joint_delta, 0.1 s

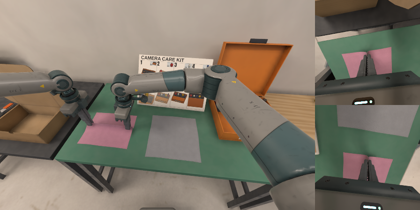R joints 87 0 -95 91 -94 81 8, 530 154 32, 1 8 -100, -99 12 0, 3. L joints 106 59 -120 108 -84 69 -51, 555 360 32, -1 -8 -100, 99 -12 0, 3. Torso joints 633. Base. Head 0 44. Camera 138 3 562, 72 0 -69, 0 -100 0

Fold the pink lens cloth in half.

R504501503498505503497503 L504498502498505505499502 B500500500 E499499
